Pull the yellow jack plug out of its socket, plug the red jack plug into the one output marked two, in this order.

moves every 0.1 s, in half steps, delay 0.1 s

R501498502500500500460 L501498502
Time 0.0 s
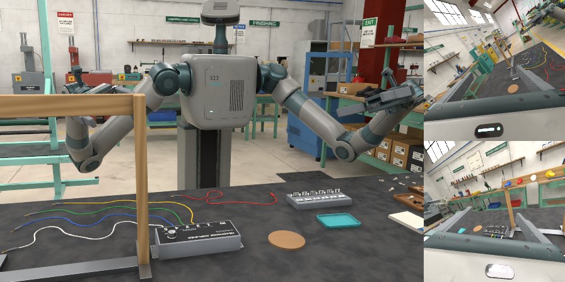C513 R438535482566507425429540441128e379597583 L600531491418507443450542576128e635583589

R503500501501500502460
R508506498500500504460
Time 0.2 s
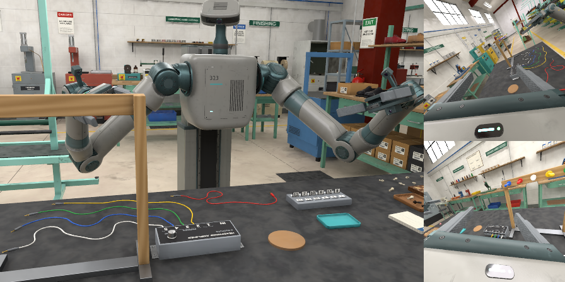C513 R438536482566507425429540441089e379597583 L600531491418507443450542576128e635583589

R520518491503500510460
R534532482507498517460
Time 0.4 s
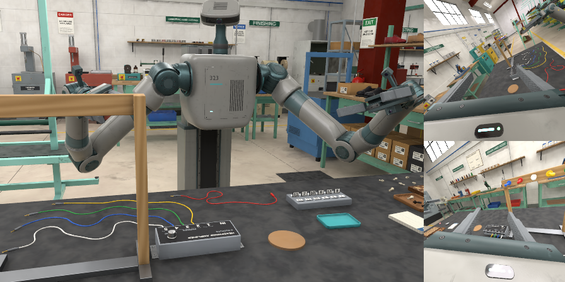C513 R439537481566509425429539442050e379597583 L600531491418507443450542576128e635583589

R548546472510498527465
R563560464513500534500
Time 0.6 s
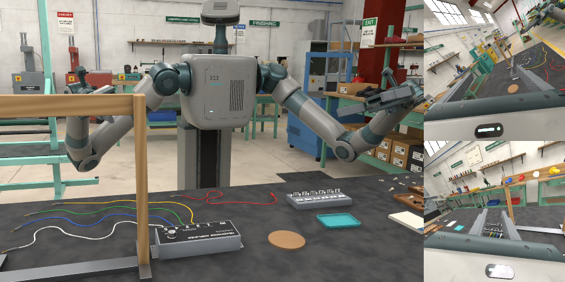C513 R442540479566514426427536442015e377594580 L600531491418507443450542576128e635583589

R574572460517502541500 L499498503
R580580459520504542500
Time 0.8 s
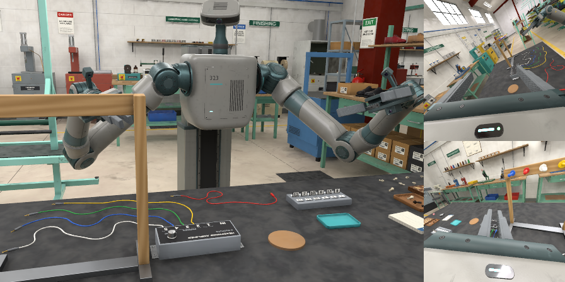C513 R448546475564524427423531444015e374590575 L600531491418507443450542576128e635583589

R583584460521506543500
R585584464522508541500
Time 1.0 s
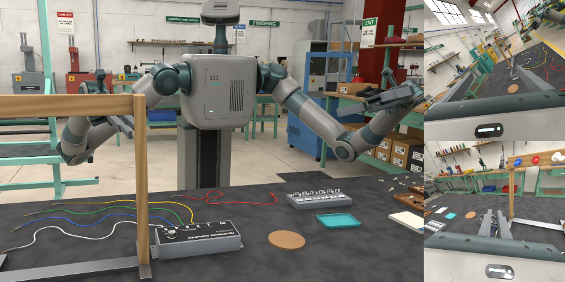C513 R453551473561533428420526445015e373587572 L600531491418507443450542576128e635583589

R583582469521510539500
R580580475518514534500
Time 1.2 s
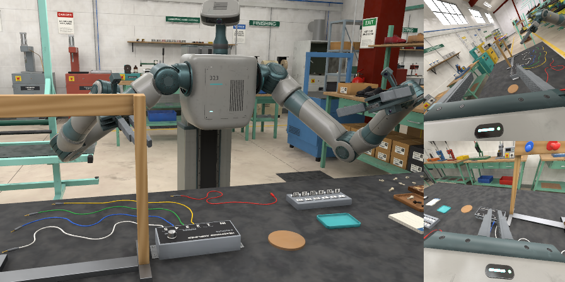C513 R462559469553546429416519449015e371577559 L600531491418507443450542576128e635583589

R579578483519516531500
R584578491517520527500
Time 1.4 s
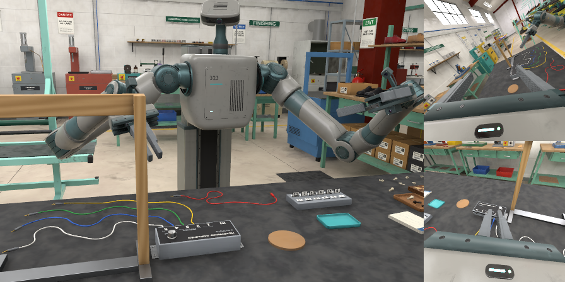C513 R468566467545554429412514454015e374574549 L600531491418507443450542576128e635583589

R591580497517522523500
R588586496516524521500
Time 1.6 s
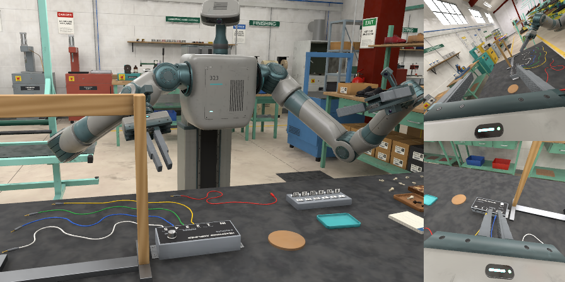C513 R475573466537560430409509460015e383577540 L600531491418507443450542576128e635583589

R579592492518522520500
R559590487518520520500
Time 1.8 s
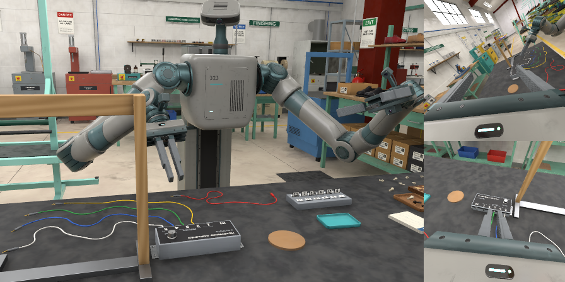C513 R482580465529565430406506467015e394583533 L600531491418507443450542576128e635583589

R537582485516516517500
R519562485511510512500
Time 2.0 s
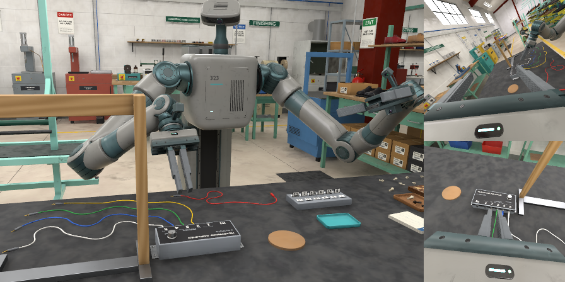C513 R486588464522570432404503472015e402586530 L600531491418507443450542576128e635583589

R508544489506506508500
hold
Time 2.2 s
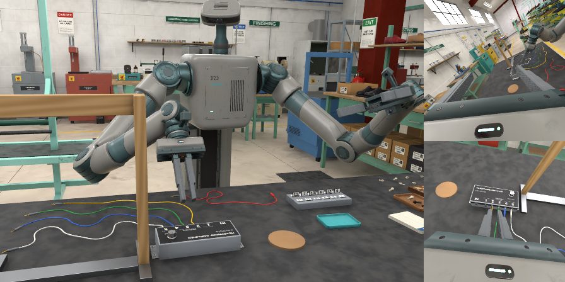C513 R487592463519572434404501474015e405588529 L600531491418507443450542576128e635583589

R499510498
R500502500501500502500
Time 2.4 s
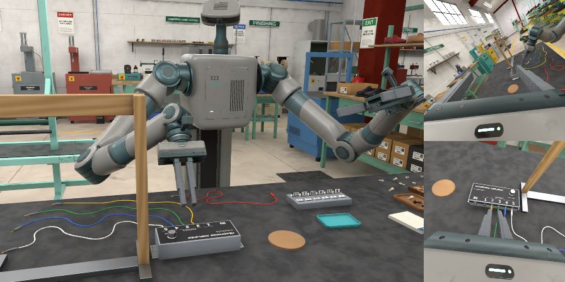C513 R487593462518573434403500474015e406588529 L600531491418507443450542576128e635583589

hold
hold
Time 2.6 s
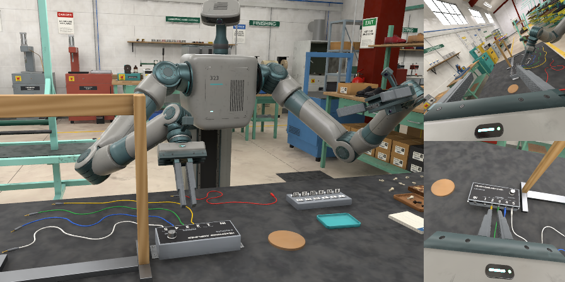C513 R487594462517573434403500474015e406588529 L600531491418507443450542576128e635583589

hold
L499498503
hold
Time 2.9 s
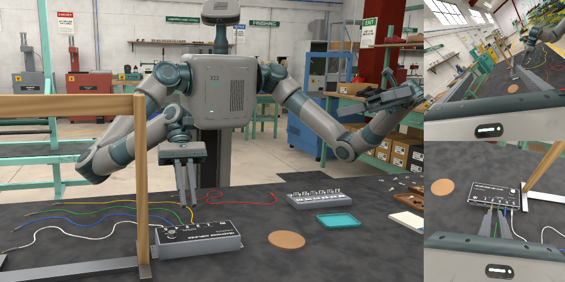C513 R487593462517573434403499474015e406588529 L600531491418507443450542576128e635583589

R499496503
hold
R499496503
R499496503
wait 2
R504504498
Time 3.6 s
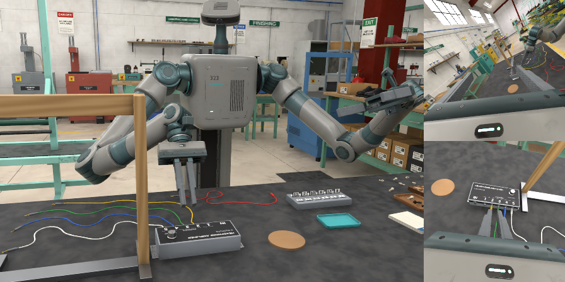C513 R487593462517573434403500474015e406588529 L600531491418507443450542576128e635583589

R508514494
R517530484
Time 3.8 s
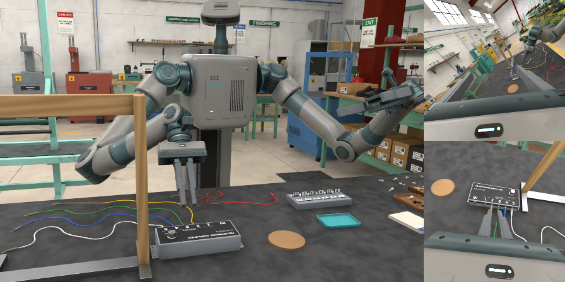C513 R487594462517573434403500474015e406588529 L600531491418507443450542576128e635583589

R523542474501500497500
R522544470
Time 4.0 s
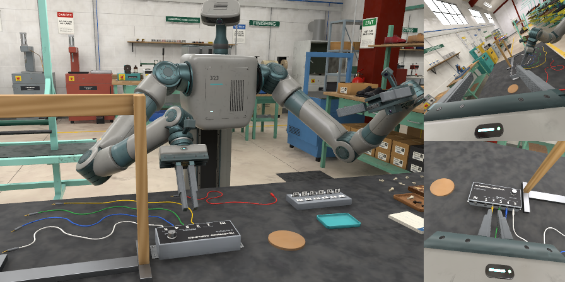C513 R489597460518573434403500474015e407589529 L600531491418507443450542576128e635583589

R518542470
R512534476
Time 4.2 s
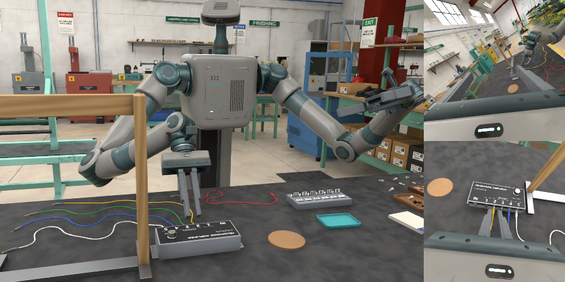C513 R490600458518573435403501474015e408590529 L600531491418507443450542576128e635583589

R508526480
R502514487
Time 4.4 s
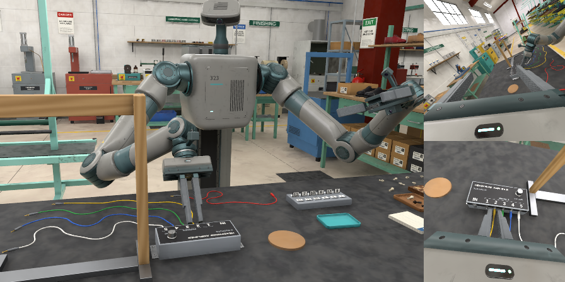C513 R491603455518573435403501474015e409592530 L600531491418507443450542576128e635583589

hold
hold
